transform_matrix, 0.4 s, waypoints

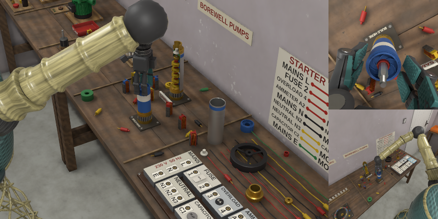R 675 -196 172, -1 0 -100, 87 50 -1, 62. Base. Camera -387 -1409 1248, 56 58 -59, 72 -70 -1
matrix: -0.500 0.866 -0.007 0.675 0.866 0.500 -0.002 -0.196 0.002 -0.007 -1.000 0.172; gripper: 0.062
base: 0.000 0.000 0.000

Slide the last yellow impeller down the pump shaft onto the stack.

matrix: -0.500 0.866 -0.005 0.675 0.866 0.500 -0.002 -0.196 0.001 -0.005 -1.000 0.191
